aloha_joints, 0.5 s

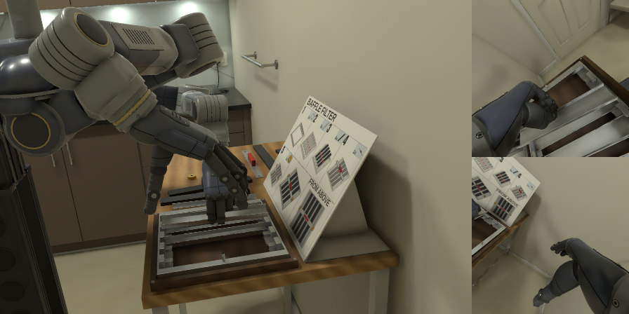R joints 7 113 76 104 -80 -111 -107, 330 -474 1136, 0 0 -100, 100 0 0, 96, tips 15 -12 123, 21 106 124, 4 106 125, -13 107 122, -28 104 102. L joints -6 77 -81 78 79 -70 -9, 379 -171 944, 0 19 -98, 2 98 19, 0, tips 15 -41 124, 24 -52 125, 6 -53 125, -10 -43 56, -22 -41 51. Torso joints 586. Base. Camera 317 -968 1370, 14 93 -34, 98 -17 -7
[-0.100, 1.336, -1.410, 1.368, 1.379, -1.224, -0.162, 0.00, 0.015, -0.041, 0.124, 0.024, -0.052, 0.125, 0.006, -0.053, 0.125, -0.010, -0.043, 0.056, -0.022, -0.041, 0.051, 0.122, 1.970, 1.330, 1.822, -1.400, -1.929, -1.869, 1.00, 0.015, -0.012, 0.123, 0.021, 0.106, 0.124, 0.004, 0.106, 0.125, -0.013, 0.107, 0.122, -0.028, 0.104, 0.102, 0.586, 0.000, 0.000, 0.000]

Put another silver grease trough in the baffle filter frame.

[-0.199, 1.297, -1.428, 1.247, 1.337, -1.170, -0.184, 0.00, 0.017, -0.057, 0.118, 0.022, -0.043, 0.122, 0.005, -0.046, 0.121, -0.010, -0.043, 0.056, -0.021, -0.041, 0.051, 0.122, 1.969, 1.331, 1.823, -1.400, -1.929, -1.869, 1.00, 0.015, -0.012, 0.123, 0.021, 0.106, 0.124, 0.004, 0.106, 0.125, -0.013, 0.107, 0.122, -0.028, 0.104, 0.102, 0.586, 0.000, 0.000, 0.000]
